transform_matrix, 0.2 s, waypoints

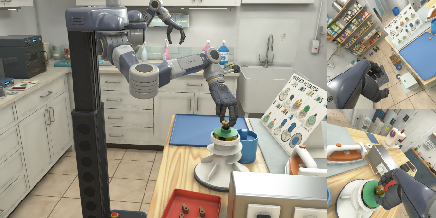R 517 -333 223, 0 0 -100, 47 -88 0, 29, tips 15 25 124, 24 69 125, 7 69 125, -10 43 56, -22 42 51. L 282 422 406, 0 0 -100, -100 0 0, 40, tips 15 -19 124, 21 -74 125, 4 -75 125, -12 -75 122, -27 -77 109. Base. Camera 399 -1359 635, -10 94 -34, 99 10 0
right matrix: 0.884 0.468 -0.002 0.517 0.468 -0.884 -0.003 -0.333 -0.003 0.001 -1.000 0.223; gripper: 0.029; thumb: 0.015 0.025 0.124; index: 0.024 0.069 0.125; middle: 0.007 0.069 0.125; ring: -0.010 0.043 0.056; little: -0.022 0.042 0.051
left matrix: -0.001 -1.000 0.001 0.282 -1.000 0.001 0.001 0.422 -0.001 -0.001 -1.000 0.406; gripper: 0.040; thumb: 0.015 -0.019 0.124; index: 0.021 -0.074 0.125; middle: 0.004 -0.075 0.125; ring: -0.012 -0.075 0.122; little: -0.027 -0.077 0.109
base: 0.000 0.000 0.000

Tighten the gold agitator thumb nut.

right matrix: 0.725 0.688 -0.002 0.516 0.688 -0.725 -0.003 -0.334 -0.003 0.001 -1.000 0.223; gripper: 0.033; thumb: 0.015 0.023 0.124; index: 0.024 0.072 0.125; middle: 0.006 0.070 0.125; little: -0.021 0.041 0.051
left matrix: -0.001 -1.000 0.002 0.281 -1.000 0.001 0.000 0.421 0.000 -0.002 -1.000 0.406; index: 0.021 -0.073 0.125; little: -0.027 -0.078 0.109
